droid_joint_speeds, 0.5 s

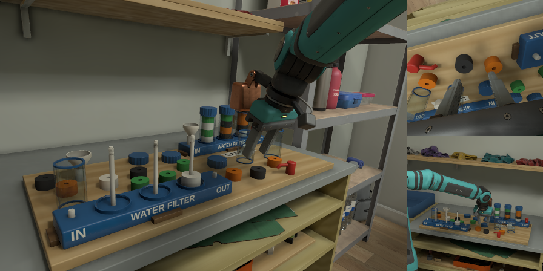R joints 42 -12 121 16 54 -44, 483 -312 87, 37 -3 -93, 9 100 0, 47. Camera 144 185 267, 70 -67 -25, -68 -73 5

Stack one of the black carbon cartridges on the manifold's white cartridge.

[0.02, 0.02, 0.01, 0.01, -0.03, -0.03, 0.58]
